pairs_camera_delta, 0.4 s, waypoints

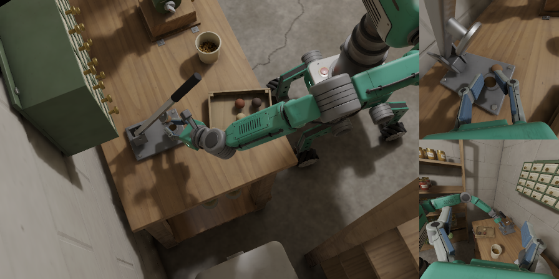R 86 -665 1161, 0 97 -24, -99 4 14, 116. L -115 -41 1473, -66 -25 71, 56 -79 25, 23. Camera 1425, -4 -33 -94

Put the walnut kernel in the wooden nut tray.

R: position x=+0 y=+0 z=+0 rotation rx=+0.1 ry=+0.0 rz=+0.0 | L: position x=+9 y=+0 z=-16 rotation rx=-0.2 ry=+0.0 rz=-0.3 grip=-1
